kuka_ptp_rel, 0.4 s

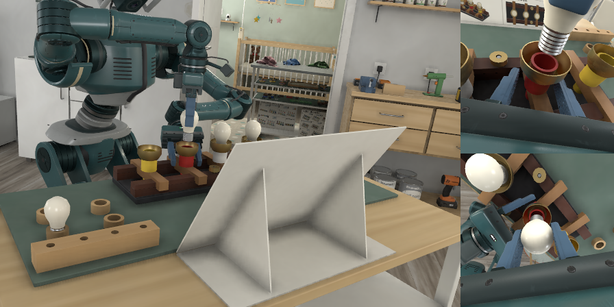R joints 113 35 -103 97 -71 89 -161, 464 -142 184, 0 -1 -100, 65 -76 1, 43. L joints 63 15 -90 110 0 -59 73, 461 -138 74, 71 -60 -37, -65 -76 0, 56. Torso joints 315. Base. Camera 1149 -979 444, -53 80 -30, 81 57 10

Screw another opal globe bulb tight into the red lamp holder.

R: PTP_REL {A1 -0.31, A2 -0.22, A3 -0.04, A4 -0.22, A5 -0.01, A6 -0.04, A7 -0.09}
R: GRIP(33.4)
